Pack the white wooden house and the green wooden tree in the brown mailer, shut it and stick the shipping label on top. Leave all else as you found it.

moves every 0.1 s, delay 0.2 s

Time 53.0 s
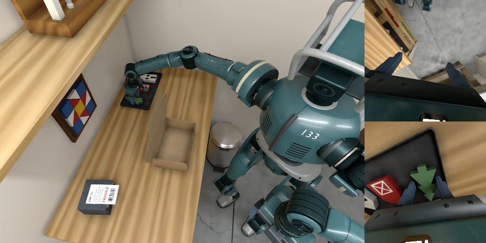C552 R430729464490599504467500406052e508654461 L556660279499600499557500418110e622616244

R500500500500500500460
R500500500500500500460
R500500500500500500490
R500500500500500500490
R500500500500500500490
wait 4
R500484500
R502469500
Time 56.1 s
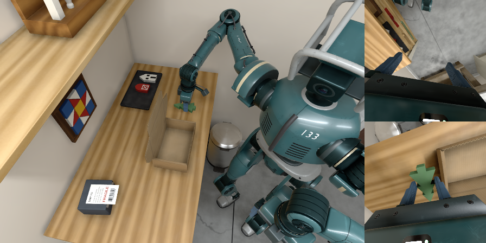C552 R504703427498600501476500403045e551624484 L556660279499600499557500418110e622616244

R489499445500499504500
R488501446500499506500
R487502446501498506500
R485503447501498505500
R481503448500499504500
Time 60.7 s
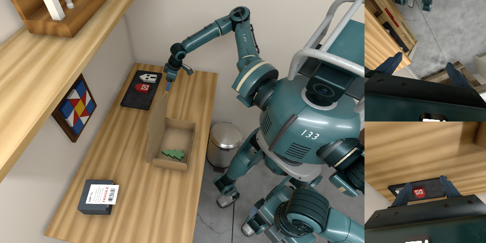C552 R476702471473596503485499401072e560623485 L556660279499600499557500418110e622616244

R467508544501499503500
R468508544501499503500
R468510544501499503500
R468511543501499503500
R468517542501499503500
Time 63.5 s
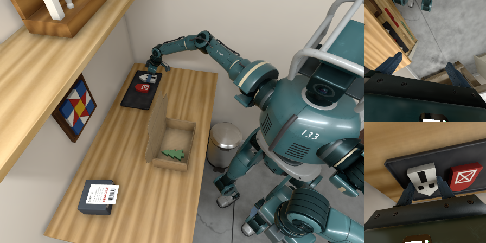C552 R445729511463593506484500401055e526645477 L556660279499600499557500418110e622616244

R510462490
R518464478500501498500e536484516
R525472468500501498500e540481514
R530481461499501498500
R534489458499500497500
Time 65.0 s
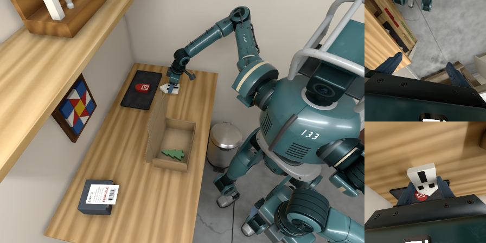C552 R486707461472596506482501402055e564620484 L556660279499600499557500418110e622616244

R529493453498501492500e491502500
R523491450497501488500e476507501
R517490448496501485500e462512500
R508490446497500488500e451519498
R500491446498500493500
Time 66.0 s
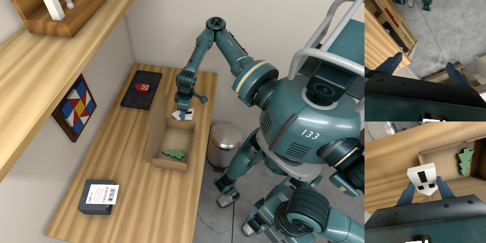C552 R500700412494600501480500402055e532633479 L556660279499600499557500418110e622616244

hold
R499500499500500501500
hold
hold
hold
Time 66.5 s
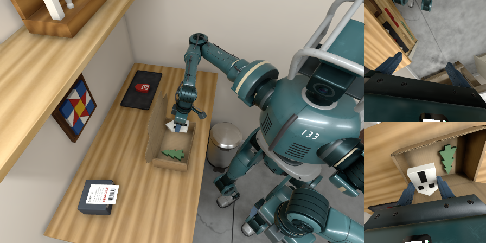C552 R494701399482598504479500402055e517644471 L556660279499600499557500418110e622616244

hold
R498524502501499503500
R495547503501498507500
R497555502502498509500
R499549501502499509500
R501537500502499510500
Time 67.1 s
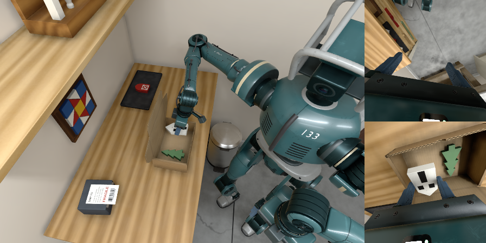C552 R493711400478597505480500402055e517646470 L556660279499600499557500418110e622616244

R501524500501499509500
R500513500501500506500
R500507500500500502517
hold
R500501500500500500500
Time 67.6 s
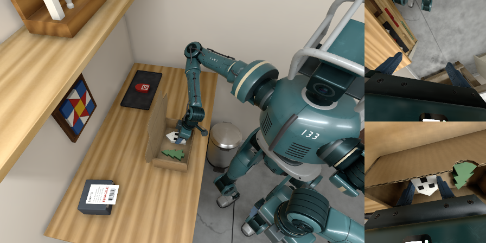C552 R493728400464593507481500402055e514653467 L556660279499600499557500418110e622616244

hold
hold
hold
R500479500499500495500
R500459500498500490500
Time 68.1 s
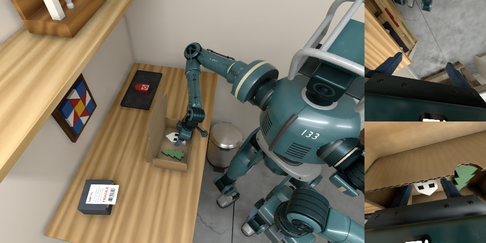C552 R493729400463593507481500402072e514654467 L556660279499600499557500418110e622616244

R501448500498498488500
R503450499499495489462
R505452498499491490500
R507456498499488491500
R505472499499491494500
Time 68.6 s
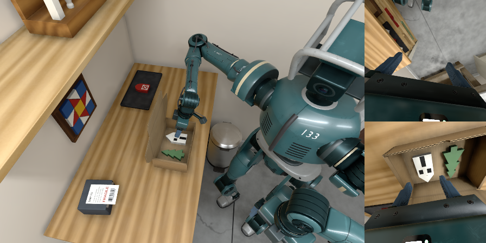C552 R494705399480598503488500401061e518644472 L556660279499600499557500418110e622616244

hold
hold
hold
hold
hold
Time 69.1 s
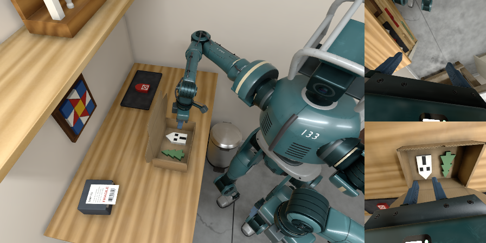C552 R496698399485599501496500400034e519642472 L556660279499600499557500418110e622616244

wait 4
B499500497
B498502489
R500500500 B497504478
B496507465
B494509454
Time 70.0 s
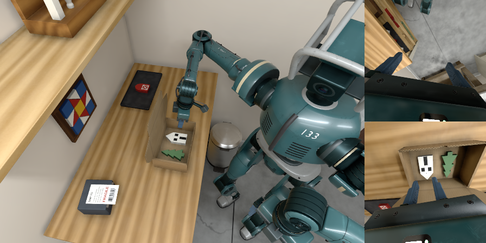C552 R497698401485599501494500400034e521642474 L555660280499600499555500417110e621616244

B493512444
B492513436
B491514429
B490515423
B490516420
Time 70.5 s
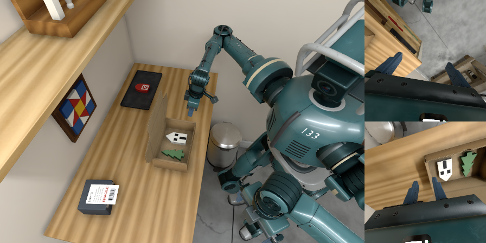C552 R513698421485599504473500404034e553642487 L544660290499600500536500407110e599616241

B490517418
B490517419
B491516421
B491515425
B492513431
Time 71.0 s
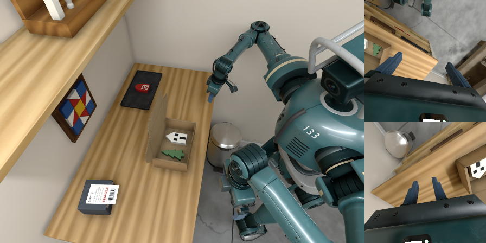C552 R537698440487599508449500414034e589642493 L533660306499600500510500401110e576616243

B492512439
B493510448
B495508459
B496506470
B498504482
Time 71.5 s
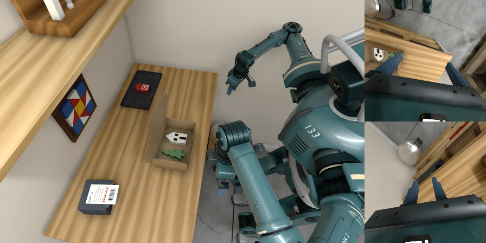C552 R563698452489599511430500429034e630642490 L527660322499600500487500401110e552616252

hold
hold
hold
hold
hold
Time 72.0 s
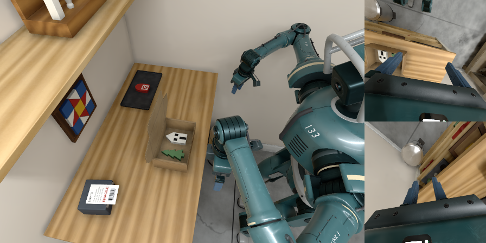C552 R567698453490599511428500431034e635642489 L526660324499600500483500401110e549616254

hold
L502501502501499499500
L506503507504498496500
L511506514508496493500
L516507520512494489500
L521507526515491485500
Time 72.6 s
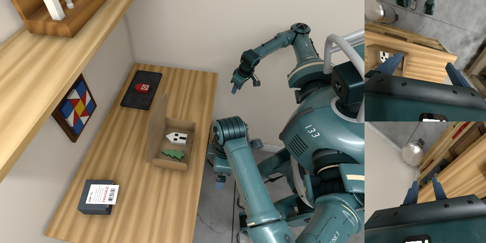C552 R567698453490599511428500431034e635642489 L529661327504600506487507401110e548618253

L526504531518488481500
L530499536520485476500e496523495
L531492538521482470500e496529494
L530483539521478465500e498531492
L526473538521475460500e501531491
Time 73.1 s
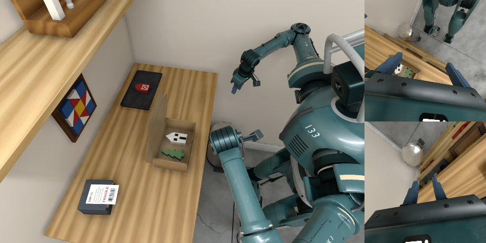C552 R567698453490599511428500431034e635642489 L542662344533585541518537409110e546628251

L518464535520473454500e504532489
L506458530518472448500e506533489
L492454524516471443500e509533489
L476455516514471439500e511534489
L460461507511472435500e514533488
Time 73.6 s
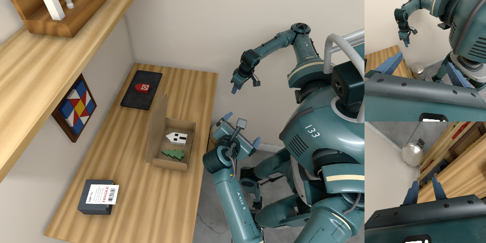C552 R567698453490599511428500431034e635642489 L549644361549525584583517447110e548644246

L447473498510474432500e516532489
L438487490509476430500e519529488
L433505483508477430500e521526487
L434522477507479430500e522522488
L440538473507481432500
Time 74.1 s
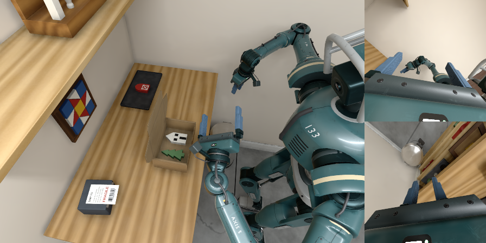C552 R567698453490599511428500431034e635642489 L525632360505476597569431479110e555656241

L449552471507482434500
L461561471506483438500
L473566471505484442500
L485566472504486446500
L496564475503487451500e516504492
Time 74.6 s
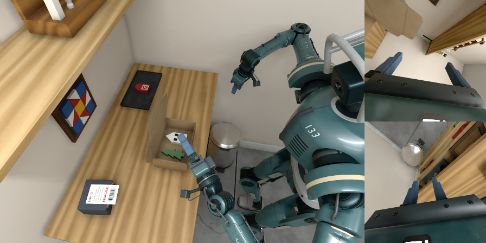C552 R567698453490599511428500431034e635642489 L499660344446499584461412474110e568666235

L504558478502488457500e515506494
L510551481502489462500e513505495
L513542483501491468500e511500495
L514534487500493475500e508500497
L511524491500495482500e506500497
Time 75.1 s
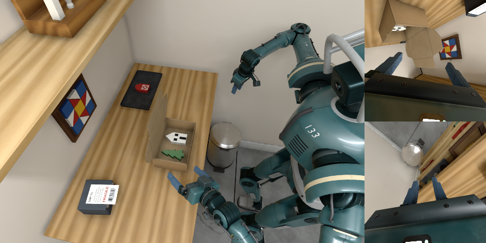C552 R567698453490599511428500431034e635642489 L500687333442535573420458457110e574667232

L507515495500496488500
L504507497
hold
hold
hold
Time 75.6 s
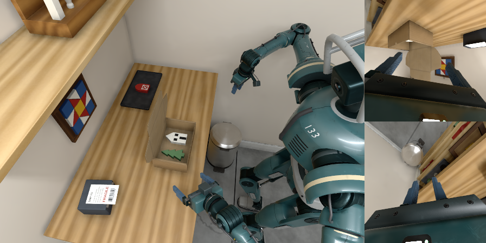C552 R567698453490599511428500431034e635642489 L505696329447549569416478451110e577667230

R488495498499492500500
R476491495499485501500
R470489494499481502500
R470489494500481502500
R471488494500481502500 L500500500
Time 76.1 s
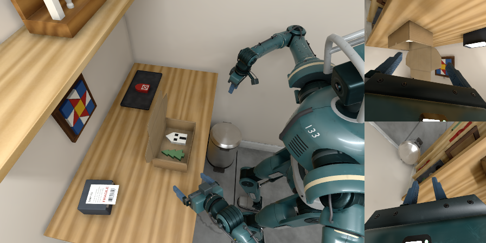C552 R560696451487599509438499422034e631645489 L505696329447549569416477451110e577667230

R470488494499481502500
R470488494499481502500
R471488494500482502500
R471488494500482502500
R471489494499481501500
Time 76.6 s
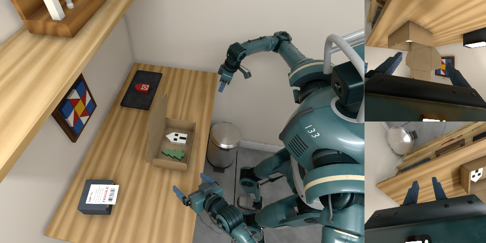C552 R545690448482598502468496405034e617652489 L505696330447549569416477451110e577667230

R470489494499481502500
R471489494499481502500
R471489494500481502500
R471489494500481502500
R471489494500482502500
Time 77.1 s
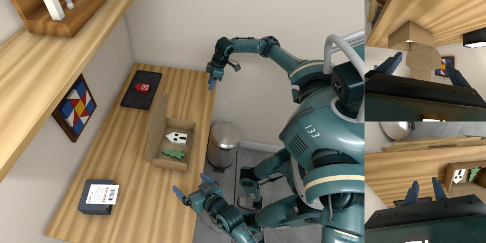C552 R530683445479598495502495400034e603656485 L505696330447549569416477451110e577667230

R471489494499482502500e475496490
R471489494499481502500
R471489494499481502500
R472490494499481502500
R472491494500481502500 L497499500500501499460
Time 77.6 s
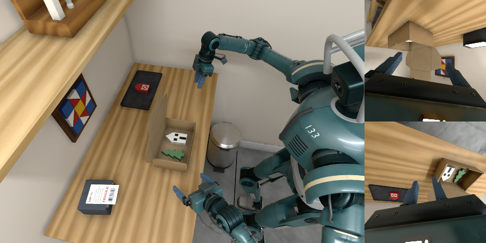C552 R515677442479597487535495407034e589656480 L505696330447549569416477451110e577667230

R473491494500482502500 L483492503497505497460
R474491494500483502500 L467484506494511495460
R475493494499482502500 L459479509492515494460
R474493494499482502500 L458478510492516493460
R475493494499481502500 L460478511492516493460
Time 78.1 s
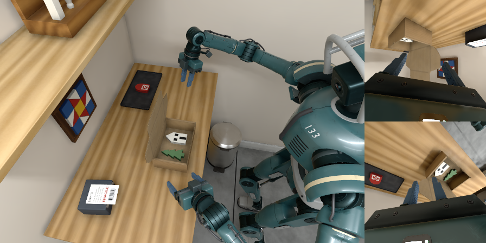C552 R501672439482596480564496423034e576653472 L496692331457555571410480461085e571668234

R475495494500481502500 L460480511491516493462
R477498494500481502500 L461483511491516494500
R478499494500481502500 L463486512491516494500
R482502494499482502500 L468492512491515494500
R484505493499483502500 L474498513491514494500
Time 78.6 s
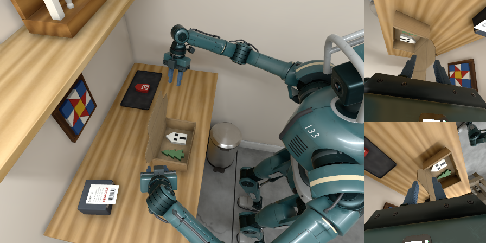C552 R487670435488596473588497452034e562647459 L473681337489571570401490495035e540665262

R487511493500485502500 L481506515493511494500
R490517492500488501500 L487514517494509496500
R494516494500492501500 L493515512495505498500
R498509497 L497508506498502499500
R500502499
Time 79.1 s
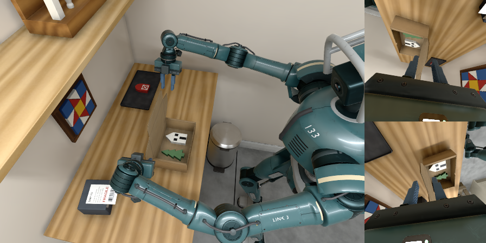C552 R481676431493595470597499475034e557646450 L464683345509578561401500516033e529653288

hold
hold
hold
R500499500
hold
R499499500
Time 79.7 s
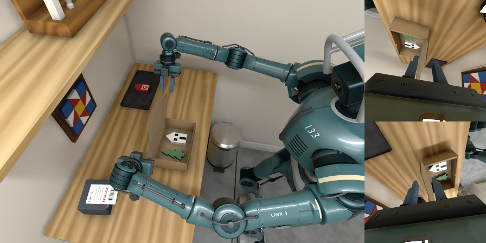C552 R481676431493595470597500475034e557646450 L464684345510579561401500516033e529653289

hold
hold
hold
R496513497500498500500 L500510505500501500500
R492525494500496500492 L500519510500503500492
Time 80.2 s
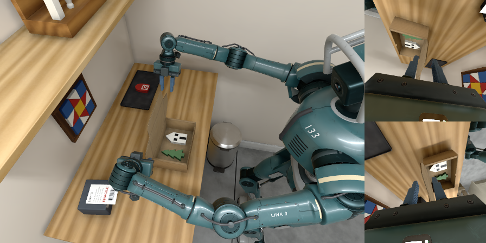C552 R480676431492595470597500475034e557646450 L464684345510579561401500516033e529653289

R493529493 L501522513
R496521494500498500492 L501517512
R500513496 L502511508499500500492
R500506497500500501492 L501505505
R500503499 L500502502500500500494
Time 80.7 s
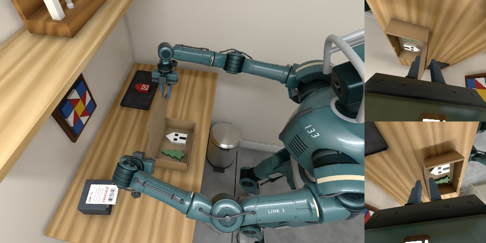C552 R478686428494595470598500479020e555650446 L464692350512579561402500518021e529656293

hold
hold
R500500500500500500495 L500500500500500500495
L500500500
R500500500500500500497 L500500500500500500497
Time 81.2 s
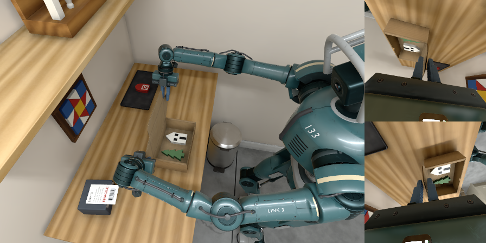C552 R478688428493595470598500479004e555651447 L465693350512579560402500519004e529656294

hold
hold
hold
R501500500500505500500 L502500500500495500500
R503500499500510500500 L504499499500490500500
R506500498500515500500e509506517 L507500499500486500500
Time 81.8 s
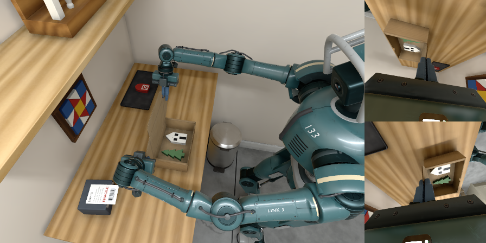C552 R478688428493595470598500479002e555651447 L465693350511579560402500518002e529656294

R507500497500517500500 L509500499500483500500
R507500497500519500500 L510500500501481500500e512513465
R507500497500519500500 L510500500501481500500
R507500496500520501500 L510500501501481500500
R507500496500520501500 L510500502501481500500
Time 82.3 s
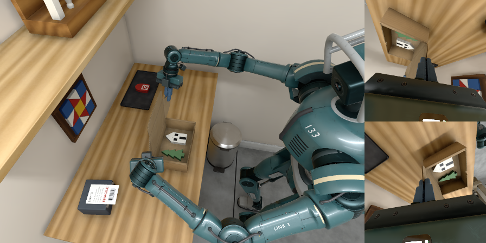C552 R481688427484595473588501452002e561655455 L468693350493579561401499489002e533664278

R506500496500520501500 L510500502501481500500
R506500495500519501500 L510501503501481500500
R506501495500519502500 L510501504501481500500
R506501494500520502500 L510501504501481501500
R505501494500520502500 L510502504502481501500
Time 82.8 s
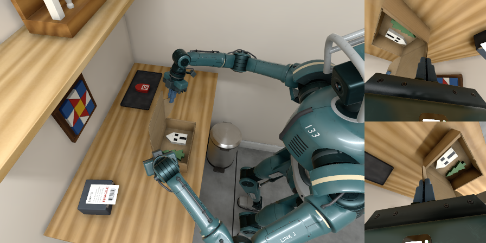C552 R485688424473594481564503423002e566660461 L474693352468577555412497453002e539668267

R505501494500519503500 L509502505502481501500
R505501494500519503500 L509503505502481501500
R505502493499520503500 L509503506502480500500
R504502493499520503500 L508504506503480500500
R504502493499519504500 L508504506503481501500
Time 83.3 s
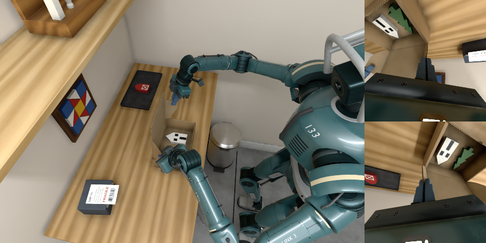C552 R488688421463593491533504406002e569663463 L479694354447574542433495426002e540671266

R504502493499519504500 L507505507503481501500
R503502493499519504500e498502497 L507505507503481501500
R503502492499519504500 L506505507503480501500
R503502492498519504500 L505506507504481501500
R502503492498519505500 L505506507504481501500
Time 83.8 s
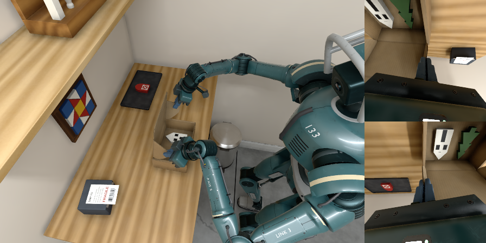C552 R490689417456590501503503400002e569665462 L482694358433569527459496409002e540675272

R502504493498518506500 L505507507505481502500e498509523
R505506494499515510500 L506510505505485506500
R509509495501510514500 L508513502505489510500
R511511496502506516500 L509516499505494513500
R511512497503503516500 L509517497505496514500
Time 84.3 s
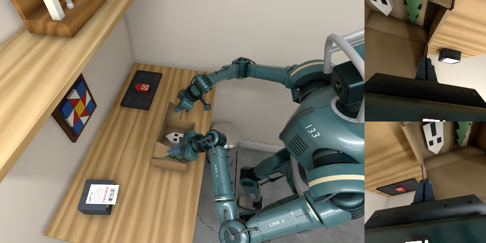C552 R492692413444582514472497404002e570670460 L486697361418556510489502401002e540682283

R511513498504501517500 L509517496504498515500
R511514499504499517500 L508518496504499515500
R510515500504499516500e520513510 L507518496503501515500e512512490
R509515500505499516500e518512507 L506518495502501515500e511510491
R507514500505498514500 L504517495502501514500e510509493
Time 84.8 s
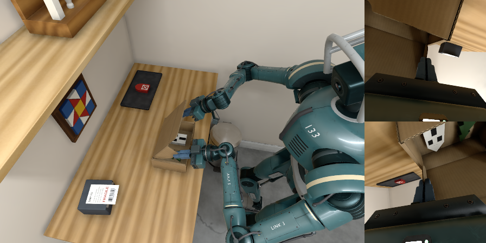C552 R498697412424562518472494404002e578677464 L491703361406531512489506401002e546690280

R505512501505498511500 L503515496501501511500
R503507501503499506500 L501510497500501506500
hold
hold
hold
